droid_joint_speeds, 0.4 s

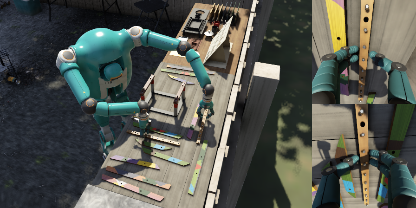R joints 76 19 -74 75 66 -81 -57, 455 26 747, 1 -1 -100, -62 78 -1, 23, tips 0 -20 144, 12 20 146, -12 20 146. L joints 86 58 -115 54 -57 52 43, 545 442 747, 0 0 -100, 76 65 0, 23, tips 0 20 145, 12 -20 146, -12 -20 146. Torso joints 469. Base. Camera 1513 -530 2134, -62 38 -69, 54 84 -2

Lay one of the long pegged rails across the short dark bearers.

[-0.02, -0.02, -0.01, -0.03, -0.02, 0.03, -0.01, 0.78, 0.000, -0.009, 0.004, 0.000, 0.005, 0.003, 0.000, 0.006, 0.003, -0.05, -0.04, 0.02, -0.07, 0.01, -0.01, -0.03, 0.78, 0.000, 0.007, 0.003, 0.000, -0.004, 0.000, 0.000, -0.005, 0.003, 0.000, 0.000, 0.000, 0.000]
